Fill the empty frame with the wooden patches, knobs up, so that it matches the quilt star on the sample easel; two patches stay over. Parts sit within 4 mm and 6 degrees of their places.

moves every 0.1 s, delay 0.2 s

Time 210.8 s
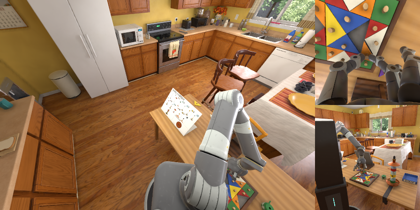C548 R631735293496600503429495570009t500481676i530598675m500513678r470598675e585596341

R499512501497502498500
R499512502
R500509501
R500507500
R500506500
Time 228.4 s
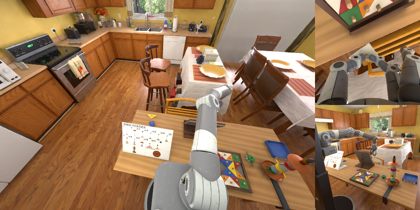C548 R633713419495600503421494561007t500483675i530599675m500513678r470594676e572615351

R546500455500513499500
R540500449501513499500
R533499444501513499500
R527499441500513500500
R520500439499513500500
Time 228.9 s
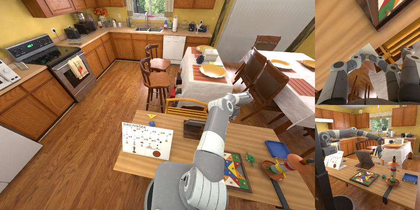C548 R664714395496600505441494581007t500483675i530599675m500513678r470594676e586613344

R515500436499514500500
R509499435499514500500
R505499434499513500500
R501500435499513500500e500488497
R498500436499513500500
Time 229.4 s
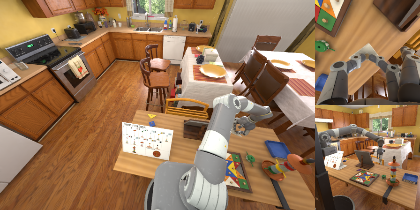C548 R674713361498600506464493593007t500483675i530599675m500513678r470594676e587603342

R495500435499513500500
R493500435499514500500
R491505435500514500500
R489512437500513500500
R489522443499512501500e516510493
